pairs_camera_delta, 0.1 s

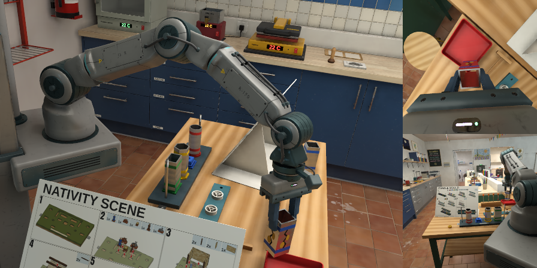R 188 203 884, -1 94 34, -89 15 -44, 44. Base. Camera 714, 8 -89 -45

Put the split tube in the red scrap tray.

position x=+23 y=+27 z=-23 rotation rx=-0.4 ry=-1.3 rz=-1.0 grip=-10 | base forward=+0 left=+0 turn_left=+0.0
